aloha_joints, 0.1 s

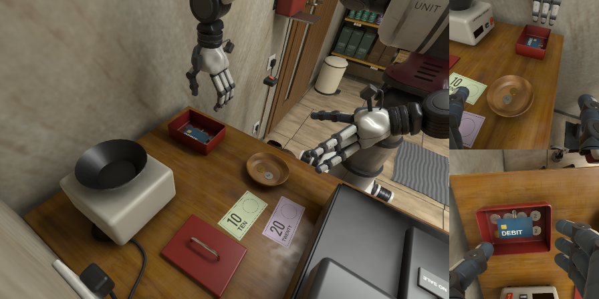R joints 124 -5 -48 110 -117 47 7, 414 -470 149, 1 -1 -100, -2 100 -1, 74, tips 0 -47 145, 23 45 147, 0 45 147, -23 45 147. L joints 87 18 68 120 14 30 -16, 389 -168 163, 23 -83 -50, -96 -26 -1, 126, tips 0 76 145, 23 -103 129, 0 -74 147, -23 -103 129. Torso joints 328. Camera 876 -125 517, -61 -36 -71, -57 82 7
[1.526, 0.319, 1.184, 2.102, 0.249, 0.526, -0.283, 1.00, 0.000, 0.076, 0.145, 0.023, -0.103, 0.129, 0.000, -0.074, 0.147, -0.023, -0.103, 0.129, 2.161, -0.085, -0.837, 1.919, -2.047, 0.817, 0.130, 0.59, 0.000, -0.047, 0.145, 0.023, 0.045, 0.147, 0.000, 0.045, 0.147, -0.023, 0.045, 0.147, 0.328]

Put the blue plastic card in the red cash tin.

[1.526, 0.320, 1.184, 2.104, 0.249, 0.527, -0.283, 1.00, 0.000, 0.076, 0.145, 0.023, -0.103, 0.129, 0.000, -0.073, 0.146, -0.023, -0.103, 0.129, 2.166, -0.090, -0.842, 1.923, -2.055, 0.828, 0.135, 0.59, 0.000, -0.047, 0.145, 0.023, 0.045, 0.147, 0.000, 0.045, 0.147, -0.023, 0.045, 0.147, 0.328]
